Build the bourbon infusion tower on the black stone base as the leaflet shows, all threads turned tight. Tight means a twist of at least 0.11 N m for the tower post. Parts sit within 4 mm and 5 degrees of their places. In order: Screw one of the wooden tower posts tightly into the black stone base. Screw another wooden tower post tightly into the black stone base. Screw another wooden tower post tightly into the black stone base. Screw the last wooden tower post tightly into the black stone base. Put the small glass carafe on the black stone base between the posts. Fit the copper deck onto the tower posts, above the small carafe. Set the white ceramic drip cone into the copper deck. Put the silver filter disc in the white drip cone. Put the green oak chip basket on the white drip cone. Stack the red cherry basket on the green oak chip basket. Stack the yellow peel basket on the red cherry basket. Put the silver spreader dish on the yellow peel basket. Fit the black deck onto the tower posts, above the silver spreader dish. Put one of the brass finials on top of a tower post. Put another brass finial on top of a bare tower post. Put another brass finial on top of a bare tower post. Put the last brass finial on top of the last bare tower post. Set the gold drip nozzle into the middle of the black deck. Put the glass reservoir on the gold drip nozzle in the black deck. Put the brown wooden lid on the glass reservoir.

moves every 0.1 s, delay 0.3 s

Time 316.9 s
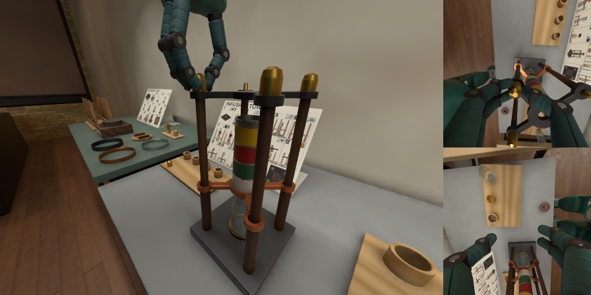C523 R564502265500600500428500430068t500457645i512542647m488542646e599447200 L487497314498600497569504572012t500515645i512485646m488486646e415437325 E543523

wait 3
L500499500t500494498i500505498m500506498
Lt500498499i500502499m500502499
Lt500501500i500499500m500499500
Lt500502500i500498500m500498500
Lt500503500i500497500m500497500
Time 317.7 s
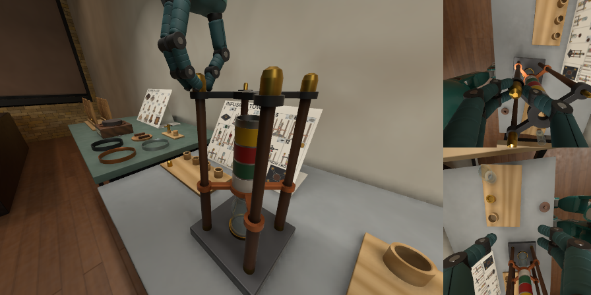C523 R564502265500600500428500430068t500457645i512542647m488542646e599447200 L487497314498600497569504572012t500515645i512486646m488486646e415437325 E543523

Lt500504500i500496500m500496500
Lt500507500i500492500m500492500
L500493500t500507500
L500483500m500495500
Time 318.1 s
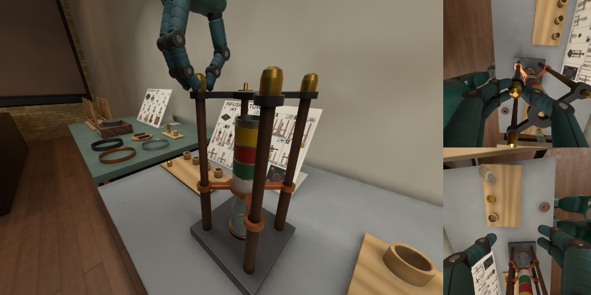C523 R564502265500600500428500430068t500457645i512542647m488542646e599447200 L487497314498600497569504572017t500518645i512483646m488484646e415437325 E543523

L497476504
L494474511501500499500i500499500
L488484522501498499500
L481499535501495500500
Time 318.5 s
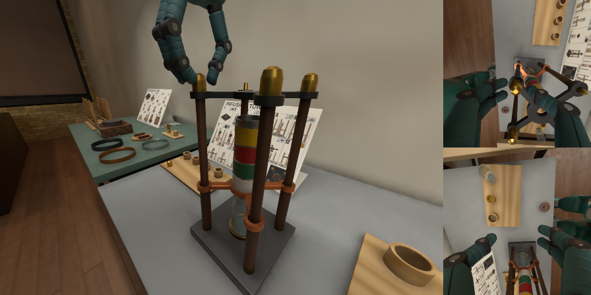C523 R564502265500600500428500430068t500457645i512542647m488542646e599447200 L487494314498600496569504572032t500525645i512476646m488476646e415436325 E543523

L477517542500492501500
L476531542500489500500
L476539540501487500500
L477542538502485500500
